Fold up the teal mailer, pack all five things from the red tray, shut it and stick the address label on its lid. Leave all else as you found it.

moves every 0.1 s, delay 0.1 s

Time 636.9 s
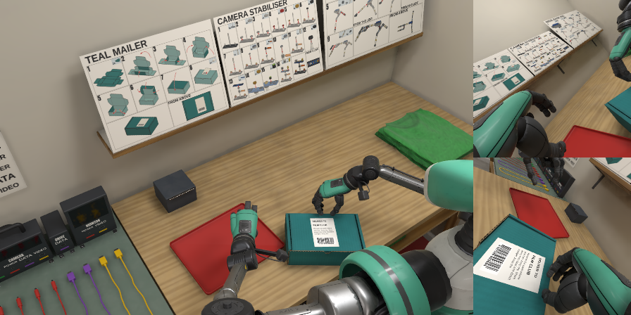C542 R570770491498600495402500520021t515529624i521565625m504566626r487565622l473568609e672739462 L506751462503578562496562422053t515487624i523419625m506419625r490460566l479461560e494683344

hold
R502504502t494489501i500503500m500503500r500504500l500503500
R502490499501501500500t494482500i500509500m500508499r500509500l500508500e504495504
R502475494502505501500t494475499i500514500m500514500r501511500l500512500
R500476481504512505500t501487499r500511500l500510500
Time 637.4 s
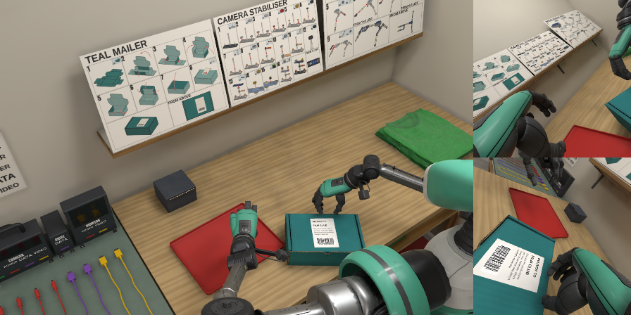C542 R571767491499600496402500522038t510517625i521570625m504571625r487571622l473573609e673738463 L506751462503579562496562421053t515487624i523419625m506419625r490460566l479461560e494683344

R500489468506518507500t505499500l500507500 L501499499
R499498461507521508500t505505500r500504500
R498500461507522508500t504505500
R498502462507522508500
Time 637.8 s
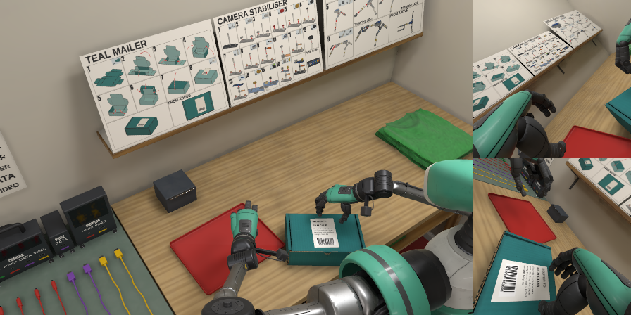C542 R570763478489599507413487547053t514512624i521579625m504580626r487580622l473582609e678742459 L506751462503579562496562422053t515487624i523419625m506419625r490460566l479461560e494683344

R498502462507523508500
R498502462507523508500
R498504463507522507500
R498515470506517506500
